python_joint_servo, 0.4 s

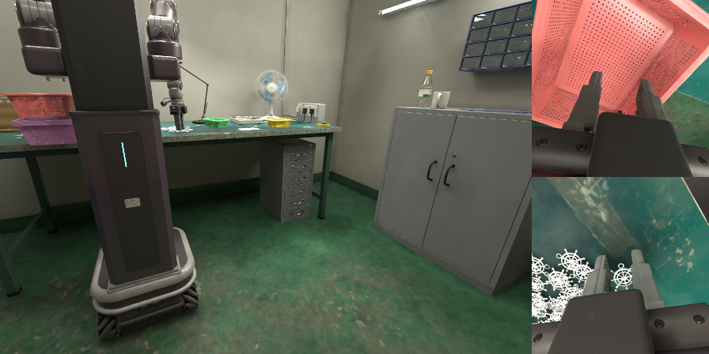R joints 13 47 39 103 13 -8 97, 318 -253 779, -3 -2 -100, -84 54 2, 27. L joints 12 7 23 126 -1 25 0, 326 244 1013, -1 1 -100, 19 -98 -1, 41. Torso joints 769. Base. Camera -1108 -65 963, 84 -43 -32, -45 -89 2
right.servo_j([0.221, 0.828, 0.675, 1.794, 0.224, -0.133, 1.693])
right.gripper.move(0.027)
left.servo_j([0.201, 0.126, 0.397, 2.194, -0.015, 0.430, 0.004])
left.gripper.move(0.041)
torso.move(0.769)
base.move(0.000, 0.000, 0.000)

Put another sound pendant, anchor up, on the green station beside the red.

right.servo_j([0.220, 0.852, 0.685, 1.766, 0.212, -0.140, 1.705])
right.gripper.move(0.021)
